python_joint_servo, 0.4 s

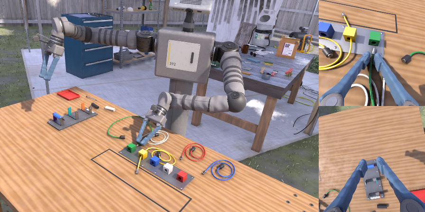R joints 78 86 -62 102 110 -105 -108, 506 -591 264, 38 -18 -91, -42 -91 0, 26. L joints 68 16 -104 111 38 -89 -64, 515 -86 21, 71 -29 -64, -38 -93 0, 10. Camera 1476 206 712, -88 -20 -44, -26 96 9
right.servo_j([1.361, 1.496, -1.082, 1.773, 1.913, -1.838, -1.880])
right.gripper.move(0.026)
left.servo_j([1.184, 0.274, -1.817, 1.941, 0.657, -1.553, -1.108])
left.gripper.move(0.010)

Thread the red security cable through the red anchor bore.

left.servo_j([1.198, 0.279, -1.801, 1.971, 0.689, -1.585, -1.105])
left.gripper.move(0.022)
